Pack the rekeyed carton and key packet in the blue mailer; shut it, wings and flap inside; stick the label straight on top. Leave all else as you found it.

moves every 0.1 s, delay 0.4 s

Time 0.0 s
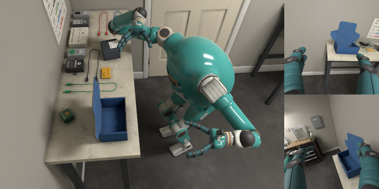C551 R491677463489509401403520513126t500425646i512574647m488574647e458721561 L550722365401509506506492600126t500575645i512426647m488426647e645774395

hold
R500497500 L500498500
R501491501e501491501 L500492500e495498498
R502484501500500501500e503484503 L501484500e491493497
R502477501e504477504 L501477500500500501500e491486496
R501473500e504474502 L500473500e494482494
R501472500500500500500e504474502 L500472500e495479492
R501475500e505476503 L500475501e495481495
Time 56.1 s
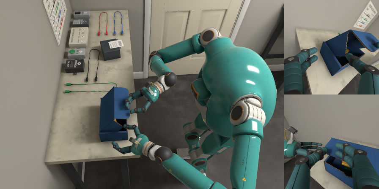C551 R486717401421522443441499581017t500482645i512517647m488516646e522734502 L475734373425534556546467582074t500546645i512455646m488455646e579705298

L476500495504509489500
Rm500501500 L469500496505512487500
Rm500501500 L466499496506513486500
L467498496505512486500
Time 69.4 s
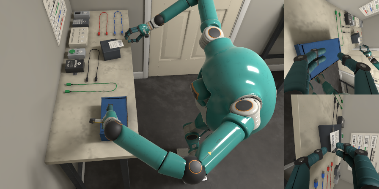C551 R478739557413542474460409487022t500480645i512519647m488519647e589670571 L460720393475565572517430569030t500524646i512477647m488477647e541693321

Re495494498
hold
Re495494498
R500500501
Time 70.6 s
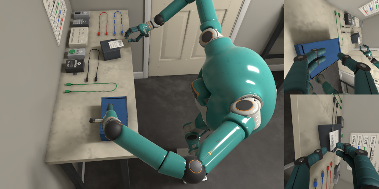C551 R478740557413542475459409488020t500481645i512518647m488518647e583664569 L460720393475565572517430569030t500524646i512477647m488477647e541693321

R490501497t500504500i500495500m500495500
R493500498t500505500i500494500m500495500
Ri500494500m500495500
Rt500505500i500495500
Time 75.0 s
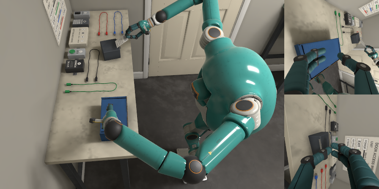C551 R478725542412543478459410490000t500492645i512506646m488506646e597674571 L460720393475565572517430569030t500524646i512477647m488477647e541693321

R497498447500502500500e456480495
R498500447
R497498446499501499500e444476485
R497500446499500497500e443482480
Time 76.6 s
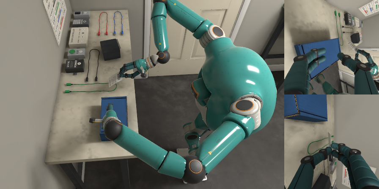C551 R474725455410543490457410495000t500493645i512506646m488505646e521659521 L460720393475565572517430569030t500524646i512477647m488477647e541693321

R498504456500501500500e494509457
R498507462e496511464
R498506468e499508469
R499507475
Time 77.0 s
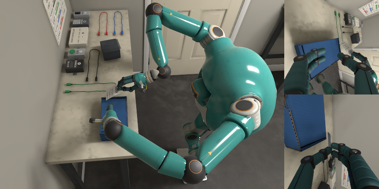C551 R473725435410543493458410496000t500493645i512506646m488505646e515661502 L460720393475565572517430569030t500524646i512477647m488477647e541693321

R500505483
R500503490
hold
R500500499
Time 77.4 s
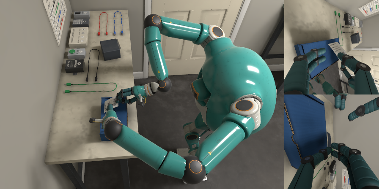C551 R472728418410543494457410497000t500493645i512506646m488505646e513665486 L460720393475565572517430569030t500524646i512477647m488477647e541693321

hold
hold
hold
hold
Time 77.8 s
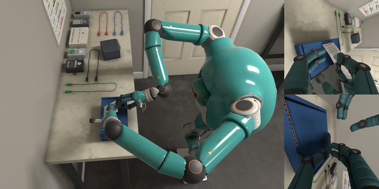C551 R472729413410543494457410497000t500493645i512506646m488505646e513667481 L460720393475565572517430569030t500524646i512477647m488477647e541693321

hold
R499500500
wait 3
R501504499
R503508498500501501500
R505513498 L499502504
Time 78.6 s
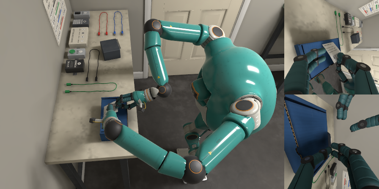C551 R472729413410543494457410497000t500493645i512506646m488505646e513667481 L460720393475565572517430569030t500524646i512477647m488477647e541693321

R505514498t500506497i500497499m500494497 L497504509
R504512499499501500500t500502499i500499500m500498499e499507495 L495507517
R503509501t500499500i500501500m500501500e500504495 L493510524
R501505501t500498500i500502500m500503500 L493512527501500499500
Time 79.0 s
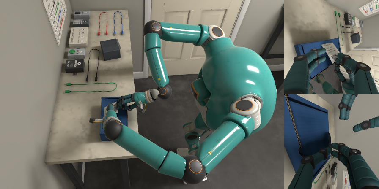C551 R473732413410542495458409497000t500493645i512506646m488505646e513670479 L460720393475565572517430569030t500524646i512477647m488477647e541693321

R500503500t500497500i500504500m500504500 L492512527
Rt500495500i500505500m500505500 L494514523
Rt500493500i500506500m500506500 L497516518
Rt500493500i500504500 L499517512500500500500
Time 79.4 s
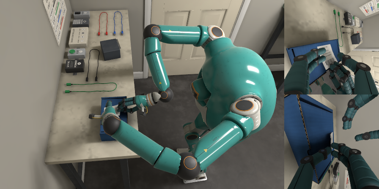C551 R474736413409542495458409498000t500491645i512507647m488506646e512672477 L457724403475565572517429569030t500524646i512477647m488477647e537695326

L500517507
Rt500496500 L500515504
L500510503
R500500500t500499501 L501505502
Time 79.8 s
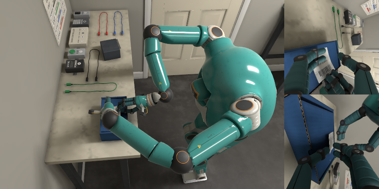C551 R474737413409542495458409498009t500486645i512512647m488511646e512672477 L455730410476565572516429569030t500524646i512477647m488477647e534698331

Rt500501501m500501500
hold
Rt500502500
Rt500502500
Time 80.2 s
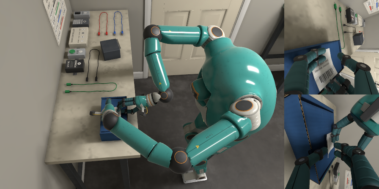C551 R474737413409542495458409498015t500481645i512514647m488513646e512672477 L455735412476565572516429569029t500524646i512477647m488477647e533701332

Lm500498500
hold
Rt500501500
L500501500
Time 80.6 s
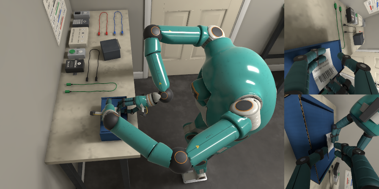C551 R474737413409542495458409498014t500483646i512514647m488514646e512672477 L455735412476565572516429569029t500524646i512477647m488478647e533701332

L500503500m500497501
L500505500
Rt500500499 L500506500m500496501
L500507501m500495501
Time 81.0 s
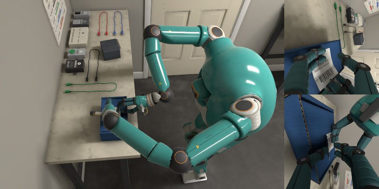C551 R474737413409542495458409498013t500484646i512514647m488514646e512672477 L455735412476565572516429569029t500524646i512477647m488479646e533701332

L500507501m500493501
L500507501m500492501
L500508502
R500500500 Lm500490502
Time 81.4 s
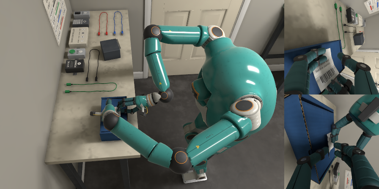C551 R474737413409542495458409498012t500485645i512514647m488514646e512672477 L455735412475565572517430569028t500524646i512477647m488481646e533701332

Lm500488503
Lm500487503
Rt500500501 Lm500486503
Lm500486503
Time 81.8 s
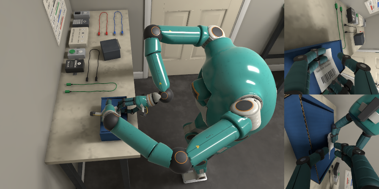C551 R474737413409542495458409498013t500484645i512514647m488514646e512672477 L455736411475565572516430569027t500524646i512477647m488482645e533701332

Lm500485503
R499500500500500499500
R499500500501500495500 Lm500484502
R499500500501500491500
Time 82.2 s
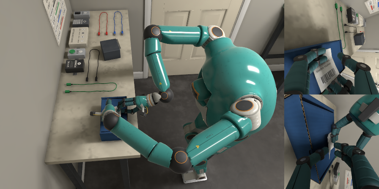C551 R474737413409542495458409498013t500484645i512514647m488514646e512672477 L455736412475565572516430569027t500524646i512477647m488481646e533701332

R498500500501500488500 Lm500484502
R498500501501500487500 L500509501m500483502
R499500501501500486500t500501499
R499501501501500486500e501493508 Lm500483502
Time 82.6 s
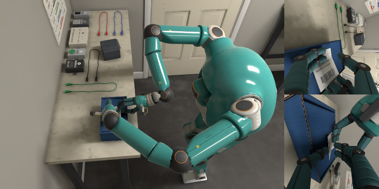C551 R475737412413548495452412497013t500484646i512514647m488514646e512672479 L455735412475565572516430569028t500524646i512477647m488480646e533701332

R500501500501500486500 Lm500482502
R500500500501501486500
R499502500501501485500 L500509500m500482502
R499502500501500486500
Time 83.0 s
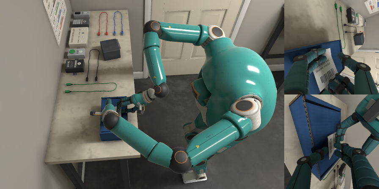C551 R474738413424565496435424496012t500484646i512514647m488514646e512669483 L455735412475565572516430569028t500524646i512477647m488479646e533701332

R499501500501500488500 Lm500482502
R499501500500500490500 Lm500481502
R499501500500500494500
Lm500481502
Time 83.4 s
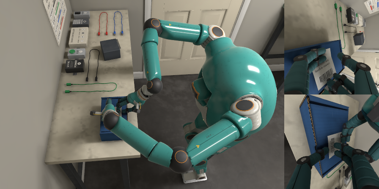C551 R475738413439579497421439495012t500485645i512514647m488514646e512669485 L455735412475565572517430569029t500524646i512477647m488479646e533701333

hold
Lm500481502
Lm500480502
hold
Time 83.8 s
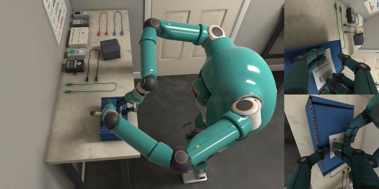C551 R476738413447585497416447495012t500485645i512514647m488514646e512669486 L455735412475565572517430569029t500524646i512477647m488478647e533701333

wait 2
Lm500480502
R498501500
hold
R498501500
Lm500479502
hold
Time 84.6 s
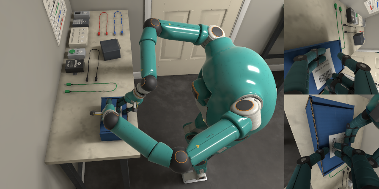C551 R476738413447584497416447495012t500485645i512514647m488514646e512669486 L455735412475565572517430569029t500524646i512477647m488478647e533701333

hold
R501499502
R504497505499500500500
R505496514496501501500 Lm500479502
R504496526491502503500e501495538
R500497536486503505500e504496553
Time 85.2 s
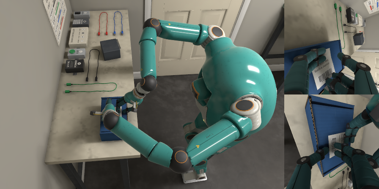C551 R475738413447584497416447495012t500485645i512514647m488514646e512669486 L455735412475565572517430569029t500524646i512477647m488478647e533701333

R498499541484503506500
R496500540484503505500 Lm500478502
R495504535485503504500 Lm500479502
R493507524490502503500 L500509499
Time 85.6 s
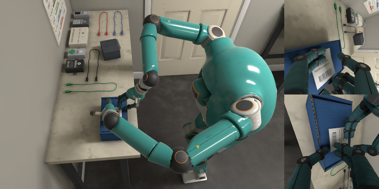C551 R477737419444583493417444500012t500485645i512514647m488514646e512668495 L455735412475565572517429569029t500524646i512477647m488478647e533701333

R491512511495501502500
R492511502
R495509500
R497507500t500497502
